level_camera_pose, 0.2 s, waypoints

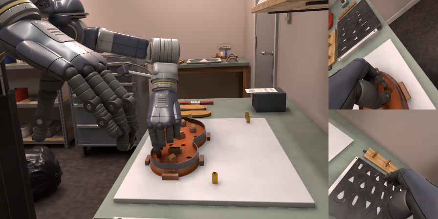R -105 117 365, 0 100 0, 98 0 -20, 96, tips 15 -12 123, 21 106 124, 4 106 125, -13 107 122, -28 104 102. L -28 277 715, 0 99 17, 10 -17 98, 1, tips 15 -35 124, 16 -57 126, 7 -46 63, -10 -43 56, -22 -42 51. Base. Camera 331, -1 24 97, 100 6 0
R474529341500600500598500480096t500500500i500500500m500500500r500500500l500500500 L493569429500599517510483598001t500500500i500500500m500500500r500500500l500500500 B500500500

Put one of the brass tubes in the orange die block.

L493570428500599516510484598000t501489497i502510497l501501501
